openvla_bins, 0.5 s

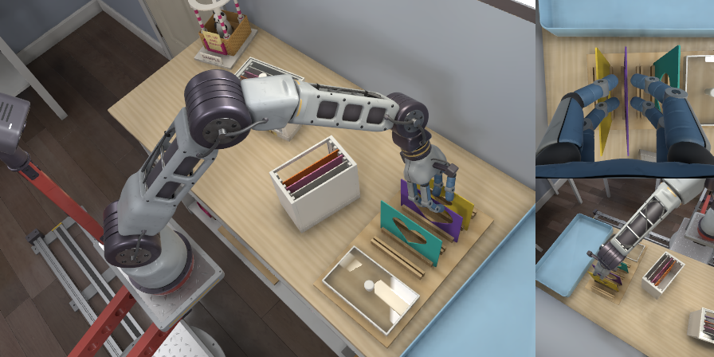R 387 46 1130, 47 69 55, -70 67 -25, 16, tips 18 -16 146, 18 16 147, -18 16 147, -18 -16 147. Base. Camera 1195, -21 -52 -83

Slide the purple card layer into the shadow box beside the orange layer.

128 129 128 128 128 128 18 128 132 128 128 124 128 128 124 128 128 132 128 128 128 128
